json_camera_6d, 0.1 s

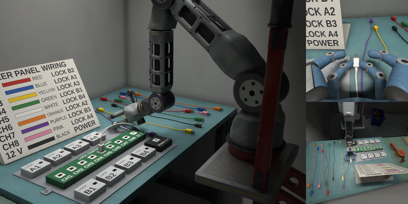R -148 72 1418, -72 31 63, 58 -25 78, 47, tips 18 -31 131, 18 32 130, -18 11 144, -18 -16 145. Base. Camera 533, 1 -95 -31
{"arm": {"position": [-0.148, 0.072, 1.418], "rotation": [-0.394, -0.919, -0.002, 0.577, -0.250, 0.778], "gripper": 0.047, "thumb": [0.018, -0.031, 0.131], "index": [0.018, 0.032, 0.130], "middle": [-0.018, 0.011, 0.144], "ring": [-0.018, -0.016, 0.145]}, "base": [0.000, 0.000, 0.000]}

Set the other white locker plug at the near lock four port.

{"arm": {"position": [-0.149, 0.061, 1.412], "rotation": [-0.390, -0.921, -0.016, 0.570, -0.255, 0.781], "gripper": 0.047, "thumb": [0.018, -0.031, 0.131], "index": [0.018, 0.032, 0.130], "middle": [-0.018, -0.001, 0.138], "ring": [-0.018, -0.002, 0.140]}, "base": [0.000, 0.000, 0.000]}
